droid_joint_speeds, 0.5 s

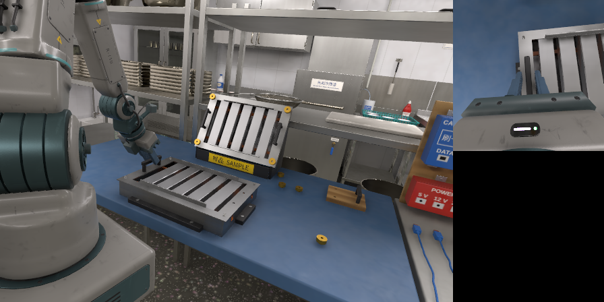R joints -59 26 -23 139 30 -15 0, 439 225 903, 56 9 -83, 16 -99 0, 26. Torso joints 529. Base. Camera -63 -400 1221, 79 53 -32, 58 -81 11

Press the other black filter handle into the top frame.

[-0.65, -0.23, -0.60, 0.11, 0.42, 0.21, -0.37, 0.76, 0.000, 0.000, 0.000, 0.000]
